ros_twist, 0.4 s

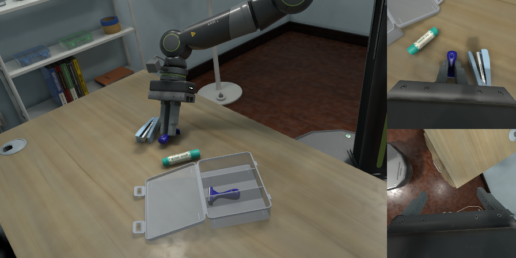R 597 4 302, 13 33 -94, 91 33 25, 110. L 550 429 26, 16 56 -81, 89 -44 -12, 14. Camera 355 1134 515, 15 -81 -56, -99 -9 -14

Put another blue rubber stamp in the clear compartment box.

right_twist: {linear: {x: 0.000, y: 0.000, z: 0.000}, angular: {x: 0.00, y: 0.00, z: 0.00}}
right_gripper: {position: 0.110}
left_twist: {linear: {x: -0.081, y: 0.085, z: 0.120}, angular: {x: -0.01, y: 0.00, z: -0.41}}
left_gripper: {position: 0.012}
